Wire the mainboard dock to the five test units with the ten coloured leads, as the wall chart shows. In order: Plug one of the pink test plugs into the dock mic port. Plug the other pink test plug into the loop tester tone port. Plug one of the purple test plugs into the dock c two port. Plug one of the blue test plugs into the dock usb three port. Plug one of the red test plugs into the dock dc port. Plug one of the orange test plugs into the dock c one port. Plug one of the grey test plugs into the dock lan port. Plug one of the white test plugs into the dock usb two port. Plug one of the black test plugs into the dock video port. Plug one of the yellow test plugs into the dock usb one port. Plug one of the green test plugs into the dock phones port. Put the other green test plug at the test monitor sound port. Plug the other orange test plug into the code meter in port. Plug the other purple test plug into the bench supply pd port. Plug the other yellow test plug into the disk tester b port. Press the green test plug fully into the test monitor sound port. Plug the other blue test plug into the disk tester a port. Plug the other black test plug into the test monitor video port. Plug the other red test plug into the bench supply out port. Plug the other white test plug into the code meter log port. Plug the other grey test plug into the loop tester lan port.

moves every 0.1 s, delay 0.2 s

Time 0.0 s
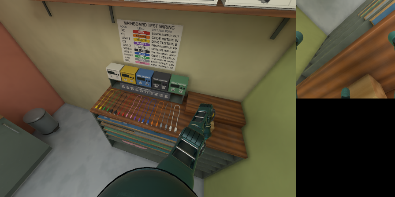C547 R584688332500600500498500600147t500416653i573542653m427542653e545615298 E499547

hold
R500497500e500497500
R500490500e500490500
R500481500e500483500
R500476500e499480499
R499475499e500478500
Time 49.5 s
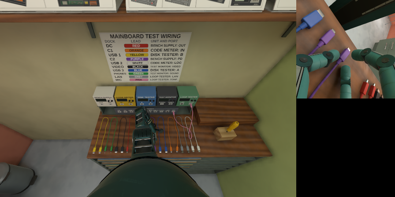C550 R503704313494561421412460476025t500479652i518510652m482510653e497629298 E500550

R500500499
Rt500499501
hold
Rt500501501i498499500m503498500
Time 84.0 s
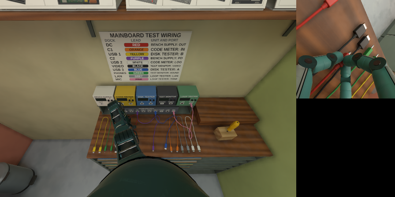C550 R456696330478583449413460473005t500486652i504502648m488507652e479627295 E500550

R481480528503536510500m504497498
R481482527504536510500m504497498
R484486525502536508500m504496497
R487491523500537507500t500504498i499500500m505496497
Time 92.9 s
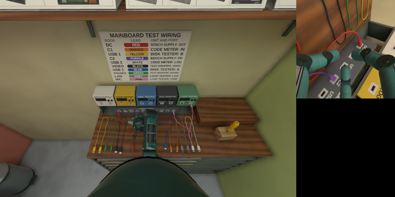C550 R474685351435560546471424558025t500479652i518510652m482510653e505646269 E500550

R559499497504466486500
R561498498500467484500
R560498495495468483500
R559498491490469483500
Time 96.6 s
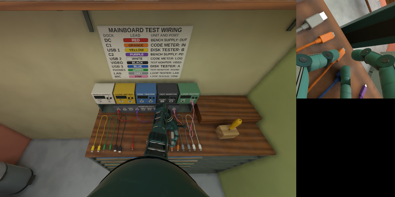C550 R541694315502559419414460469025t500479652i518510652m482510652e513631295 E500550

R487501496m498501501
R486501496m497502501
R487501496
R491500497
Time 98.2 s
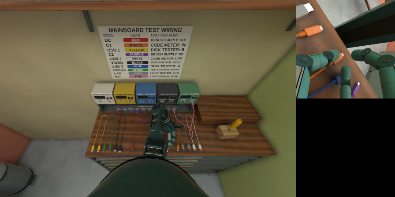C550 R536693312501559419414460469025t500479653i518510652m481511652e511635290 E500550

R506505499
R507505501
R508505501
R510506500m498501501
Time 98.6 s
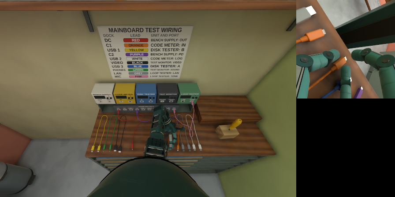C550 R537695311501559419414459469024t500479653i518510652m482510652e511635290 E500550

R510505500
R507504501m496502502
R505502501m495503502
R501501501
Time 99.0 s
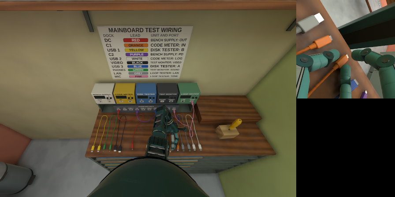C550 R541696311501559419414459469023t500480653i518510652m484509652e513634291 E500550

R499501502
R498501502t500498500
Rt500497500
hold
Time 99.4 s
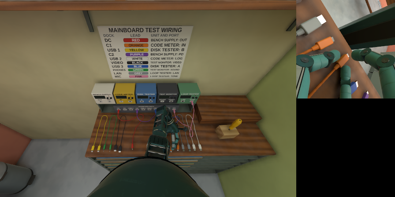C550 R542696312501559419414460469024t500480652i518510652m482510652e514634292 E500550

hold
hold
R500501499500506500500t500504501i496498500m504498500
R499502498500512500500t500509501
R499503498500510500500t500507501i496498500m504498500
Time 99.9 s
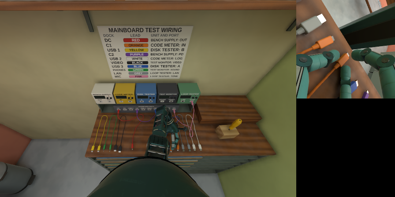C550 R541696312501559419414460469024t500479652i518510652m482510652e514633292 E500550

R500504499t500505500i496498500m504498500
R500504499t500499499i496498500m499500500
Rt500503499i498499499m502499499
Rt500505498i497498498m503498498
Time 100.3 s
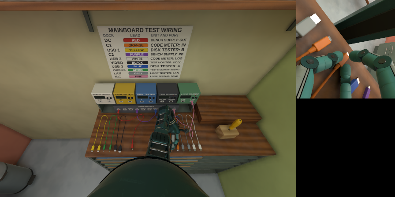C550 R541697311492559419411460479014t500486653i514508652m486508652e516631295 E500550

Ri498499498
hold
hold
R505495500500498500500
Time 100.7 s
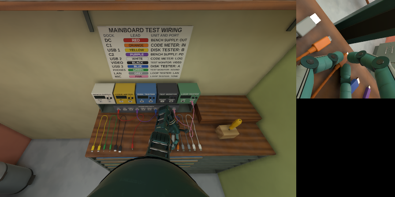C550 R541697312492559419411460479010t500487653i510506651m486508652e516631295 E500550

R510487500500496500500
R517485501500496500500
R522489501500497500500t500503499
R523497501500498500500
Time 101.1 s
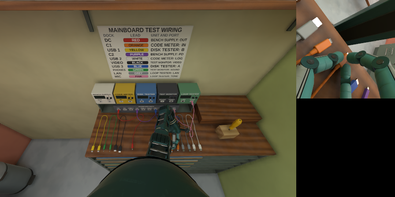C550 R543695311494559419412459477010t500487653i510506650m485508652e516632293 E500550

R520505501
R512509501
R505508501
R500507501
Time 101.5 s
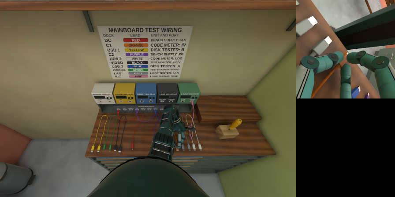C550 R551693312496559419412459474010t500487653i510506650m485509652e520631294 E500550

R500505500
R500504500
R500502500
hold
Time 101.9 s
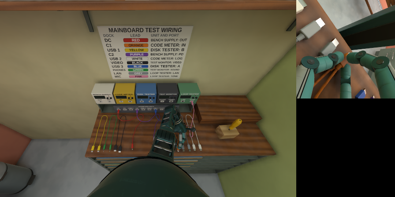C550 R553696312497559419412459474010t500487653i510506650m485508652e521628297 E500550

hold
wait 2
Rm505498499
Rm504499499
R500500502501500500500t500503498i498499499m506498497
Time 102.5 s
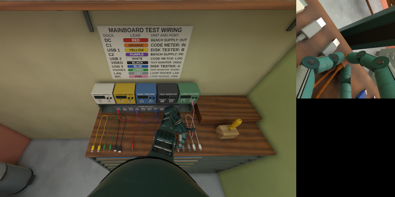C550 R553696312497559419412460474009t500489652i510506650m486508652e521628297 E500550

R503498510506501499500t500507496i493496496m511495494
R505493521513503498500t500511494i489494493m515493491
R506484533518507500500t500510495i493496496m513494493
R504476542521512504500t500506497i501501501m509496496
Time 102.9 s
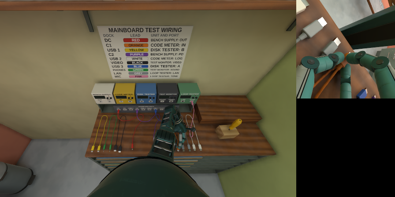C550 R553696314497562421412461473007t500488652i508505649m487508652e521629296 E500550

R499470547522517509500t500507497m511495495
R492468546520521514500t500508496i501501501m512495494
R484470538517523518500t500506497i501501500m509496495
R477474529515524520500t500508497i499500500m511495495
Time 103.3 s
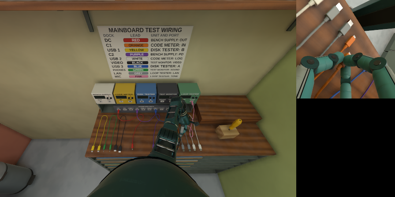C550 R554690328486578439410465475005t500488652i504502647m486508652e525626298 E500550

R469479519514523521500t500509496i498499499m512494494
R464482512515523522500t500510495i496498498m514493493
R460484508516523522500t500511494i495497497m516492491
R458485507515523521500t500512494i495497497m517492491
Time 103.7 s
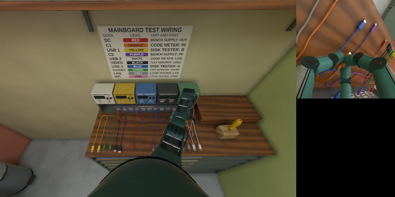C550 R544677344447580473418444495005t500488653i504503648m486508652e531622299 E500550

R455487507512524522500m517492491
R452491505508525522500m517492491
R448496502503526522500m517492491
R445500498497527521500m516492491
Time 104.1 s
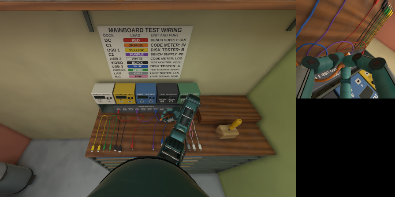C550 R526670349423563510438422505004t500488652i503502647m486508652e528633287 E500550

R443502496491527520500m516492491
R444502497487527518500i496498498m516492491
R445502504484526516500i496499498m517492491
R448502510483526515500
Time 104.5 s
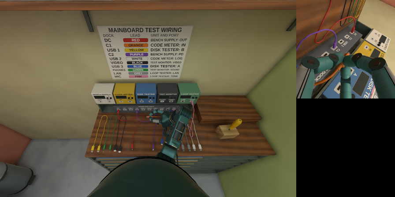C550 R504668349418541540467409525004t500488652i503502647m486508652e518643273 E500550

R453503517483527514500
R458506520484528512500
R463511520485529511500
R466517518485530511500
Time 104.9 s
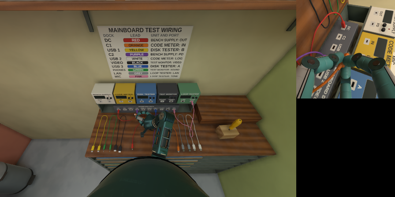C550 R486669352427536558497413549004t500488652i503502647m486508652e509647265 E500550

R467523514485530510500
R467526513485530510500
R471526515486530510500
R476522517487530510500t499511494i496499497m516492491
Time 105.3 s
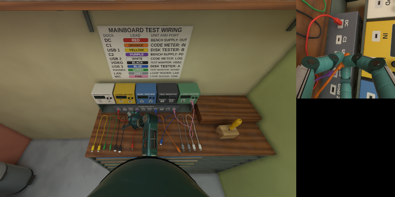C550 R469675361452542577537430561004t500488652i503502647m486508652e504648262 E500550

R481517514489528510500
R485513509491526510500t499511494i496499498m516492491
R490509506493521509500t499512494i496500498m516491491
R494505505496515507500t499512494i497500498
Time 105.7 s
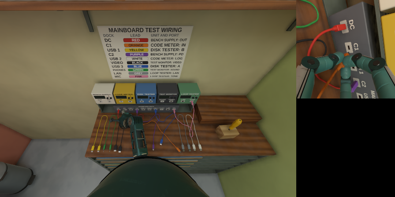C550 R459684367479552582569448550004t500488652i503502647m486508652e499647264 E500550

R498502503498508503500t499510495i499501499m514493492
Rt499508496i501502501m512494494
R500500501t499508496i501502501
Rt499508496i501502501
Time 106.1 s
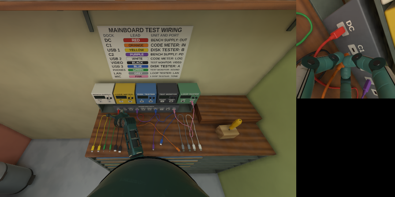C550 R457687369492557582583459537004t500488652i503502647m486508652e497646265 E500550

Rt499505498i503502502m508496496
Rt499505498m508496496
R500499504501501500500t499505498m508496496
R501499507502501500500t499505497m509496496
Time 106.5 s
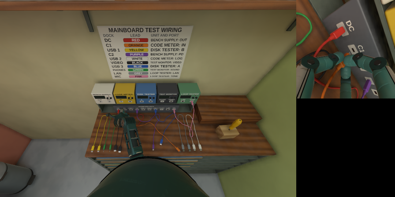C550 R457687369493557582584459536005t500488653i505503647m486508652e496646265 E500550

R501499507502501500500
R501500505
R500500504
R500500503
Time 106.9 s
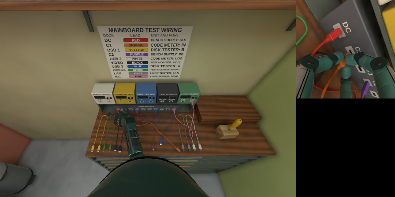C550 R457687371494556583584458534007t500487653i506504649m486508652e496646266 E500550

R500500503
hold
hold
R500500502t499507497i499499499m510495495
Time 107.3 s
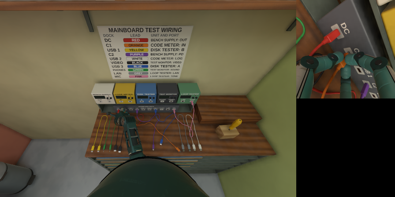C550 R457687372494556583584458534007t500487652i506504649m486508652e496646268 E500550

R500500504t499511495i494496496m514492492
R500500506t499515492i489494493m519490488
R500500508t499517491i488493492m521488486
R500500510t499519490i489494492m523487485
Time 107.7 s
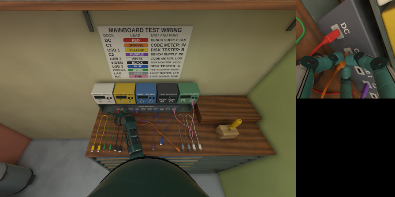C550 R457687372494556583584458534007t500487652i506503648m486508652e496646268 E500550

R500500512t499518490m523487485
R500500514t499518490
R500500513t499518490
Rt499518490i491495495
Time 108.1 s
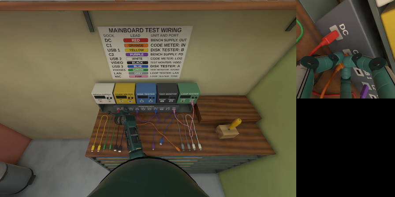C550 R457687374494556583584458534003t500488652i503501646m487508651e495645271 E500550

hold
hold
R500502502
R500502496t499517491i494497496m520488487
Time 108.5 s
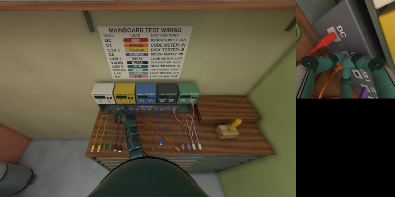C550 R457687376494556583584458535002t500488652i501501645m487507651e495645272 E500550

R500502496t499515492i495497497m519489488
Rt499512494i498499499m515491491
Rt499513493i498499498m516490490
Rt499513493i497498498m516490490
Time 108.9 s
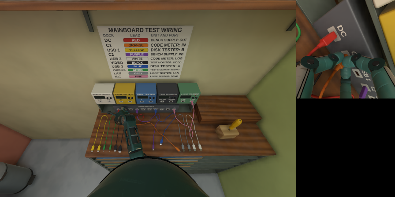C550 R457687374494555583584458534002t500488652i502501646m487507651e495645269 E500550

Rt499513493m516490491
Rt499513494i498499499m515490491
Rt499510495m511492493
R500501500t500503499i499500500m504497498
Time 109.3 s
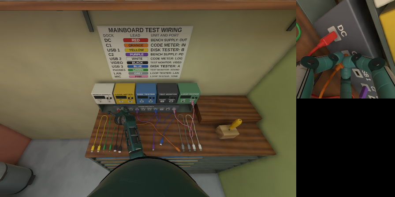C550 R457687374494555583584458534003t500488652i502501646m487508651e495645269 E500550

R500501503t500499500i501500500m499500500
R500501502t500499500i501501500
R500501500t500498499i502501500m499501499
R500501497t500498499i503502500m498501499
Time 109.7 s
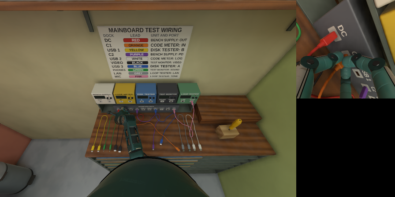C550 R457687375494555583584458534005t500486653i502501646m486508652e495645270 E500550

R500501495t500496500i504502501m497502500
R500500493t500497500
R500499492t500497500i505503502
R500499494i507504504m500500501
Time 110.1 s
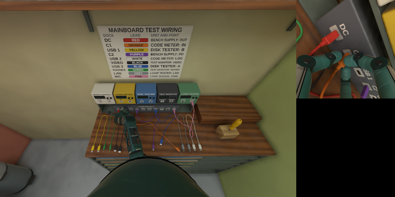C550 R457688373494555583584458534011t500483652i505503646m483510651e495645269 E500550

Ri508505504
Ri507504504
Ri505503502
R500499499t500497500i505503501m498501500
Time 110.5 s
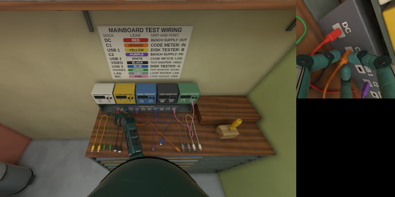C550 R457687371494555583584458534018t500481652i511507650m482510652e496646267 E500550

R500491492i504502501
R501484486501498499500i503502501
R505484487504490492500
R510487491507482485500
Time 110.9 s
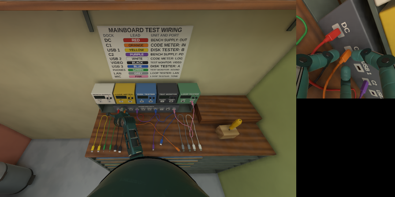C550 R457685369494555583584458534026t500478652i518510652m481511652e496646266 E500550

R515488492510477481500
R519486489511475480500
R523483481512474480500
R526478475513475480500
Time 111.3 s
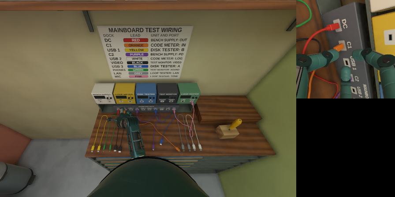C550 R461679365483548586563438547027t500478652i519511653m481511652e499648261 E500550

R533472478513475479500
R538469484514476478500
R540472486513477477500
R539478483511477477500
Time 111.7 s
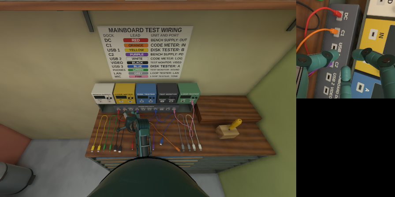C550 R473669357464540584523416550027t500478652i519511653m481511652e503649254 E500550

R540484481509477476500
R543490481507477474500
R550493486506478473500
R556493492505478473500
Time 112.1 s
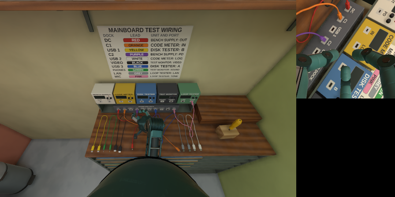C550 R486661350451541577485409539027t500478652i519511653m481511652e505649252 E500550

R559492498504478473500
R559491502502477473500
R558492504499477473500
R557494504496477474500
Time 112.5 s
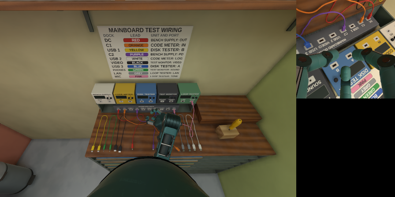C550 R511658345446557562438423517027t500478652i519511653m481511652e510648259 E500550

R556500502491478476500
R553507500485478478500
R548518496479479481500
R542528492475480485500
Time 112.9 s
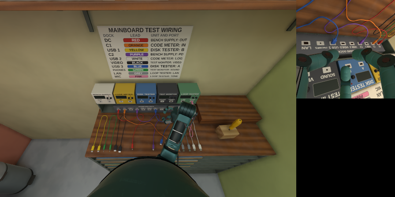C550 R531657346451576544416446499027t500478652i519511653m481511652e520643273 E500550

R538534490473481487500
R536535489473481487500
R533534485473481487500
R529532480473481488500
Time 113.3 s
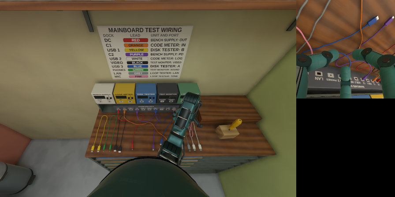C550 R551670341465593497408464486027t500478652i519511653m481511652e526635285 E500550

R523530473473480490500
R517527467472480492500
R510522465472482495500
R505516468474484498500
